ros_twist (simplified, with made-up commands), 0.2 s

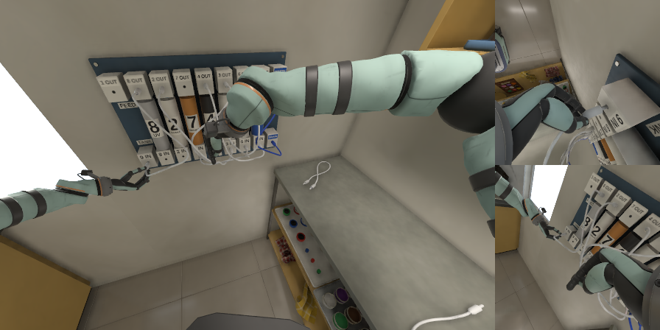R 418 122 1244, -16 18 -97, 75 66 0, 0, tips 9 51 95, 17 22 94, 5 41 54. L 539 431 1082, 82 -52 25, -9 31 95, 3, tips 12 -30 104, 17 -47 105, 4 -43 105. Base. Head 4 38. Camera 94 9 1503, 77 5 -64, 7 -100 0

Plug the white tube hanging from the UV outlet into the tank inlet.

right_twist: {linear: {x: 0.000, y: 0.000, z: 0.000}, angular: {x: 0.00, y: 0.00, z: 0.00}}
right_gripper: {position: 0.000}
right_thumb: {thumb_x: -0.011, thumb_y: -0.068, thumb_z: 0.029}
right_index: {index_x: -0.010, index_y: 0.059, index_z: 0.025}
right_middle: {middle_x: 0.000, middle_y: 0.000, middle_z: 0.000}
left_twist: {linear: {x: 0.015, y: 0.004, z: 0.001}, angular: {x: 0.00, y: -0.04, z: 0.07}}
left_gripper: {position: 0.000}
left_thumb: {thumb_x: 0.000, thumb_y: 0.000, thumb_z: 0.000}
left_index: {index_x: 0.000, index_y: 0.000, index_z: 0.000}
left_middle: {middle_x: 0.000, middle_y: 0.000, middle_z: 0.000}
cmd_vel: {linear: {x: 0.000, y: 0.000}, angular: {z: 0.00}}
head: {pan: 0.00, tilt: 0.00}
